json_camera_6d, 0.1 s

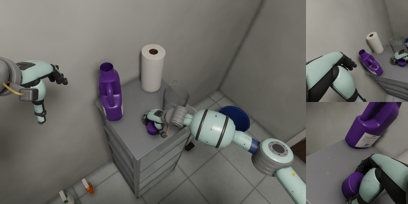R 0 116 920, -6 59 81, -72 -58 37, 58, tips 15 7 125, 24 82 125, 6 80 125, -10 40 66. L -243 -9 481, -7 59 81, -13 80 -59, 96, tips 15 12 123, 21 -106 124, 4 -106 125, -13 -107 122. Camera 838, 6 -58 -81
{"right": {"position": [0.000, 0.116, 0.920], "rotation": [-0.688, 0.564, -0.458, -0.724, -0.581, 0.372], "gripper": 0.058, "thumb": [0.015, 0.007, 0.125], "index": [0.024, 0.082, 0.125], "middle": [0.006, 0.080, 0.125], "ring": [-0.010, 0.040, 0.066]}, "left": {"position": [-0.243, -0.009, 0.481], "rotation": [0.989, 0.144, -0.024, -0.130, 0.797, -0.589], "gripper": 0.096, "thumb": [0.015, 0.012, 0.123], "index": [0.021, -0.106, 0.124], "middle": [0.004, -0.106, 0.125], "ring": [-0.013, -0.107, 0.122]}}

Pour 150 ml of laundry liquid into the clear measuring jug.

{"right": {"position": [0.000, 0.116, 0.920], "rotation": [-0.688, 0.564, -0.457, -0.724, -0.581, 0.373], "gripper": 0.050, "thumb": [0.015, 0.012, 0.124], "index": [0.024, 0.077, 0.125], "middle": [0.006, 0.075, 0.125], "ring": [-0.009, 0.040, 0.066]}, "left": {"position": [-0.243, -0.009, 0.481], "rotation": [0.989, 0.143, -0.025, -0.130, 0.798, -0.588], "gripper": 0.096, "thumb": [0.015, 0.012, 0.123], "index": [0.021, -0.106, 0.124], "middle": [0.004, -0.106, 0.125], "ring": [-0.013, -0.107, 0.122]}}
